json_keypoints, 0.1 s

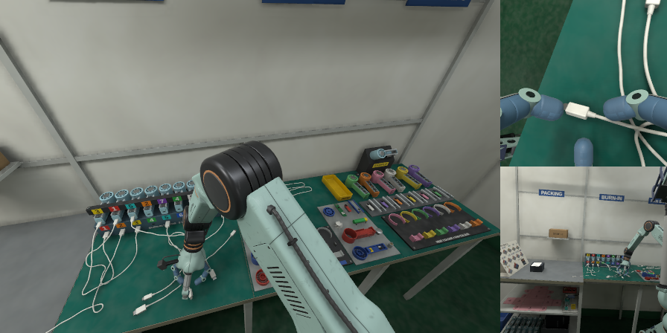R 394 219 28, -29 34 -89, 85 -33 -41, 40, tips 0 -28 132, 24 14 132, -25 14 132. Base. Camera 51 169 731, 71 -38 -59, -47 -88 0
{"arm": {"points": [429.0, 178.0, 135.2, 368.2, 228.8, 40.2, 419.3, 208.7, 15.8], "thumb": [0.0, -28.0, 132.4], "index": [24.0, 13.8, 132.2], "middle": [-24.6, 14.3, 132.5]}, "base": [0.0, 0.0, 0.000]}

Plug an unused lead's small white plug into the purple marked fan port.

{"arm": {"points": [435.7, 181.0, 151.1, 375.1, 226.5, 54.6, 418.8, 211.2, 33.4], "thumb": [0.0, -23.0, 132.4], "index": [20.0, 11.7, 132.0], "middle": [-20.9, 11.5, 132.6]}}
